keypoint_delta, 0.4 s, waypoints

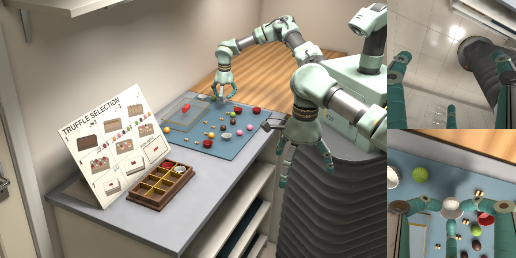R 139 885 1819, -1 100 0, 72 0 -70, 34, tips 0 -25 133, 21 12 132, -21 12 132. L 265 628 891, 0 100 0, -40 0 92, 142, tips 0 82 147, 71 -41 147, -71 -41 147. Base. Camera 1786, 0 50 87, 100 0 0

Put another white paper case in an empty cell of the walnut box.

R441469372514500493487500507t500502498i496497498m504498498 L500500499500500501500500501 B500500500
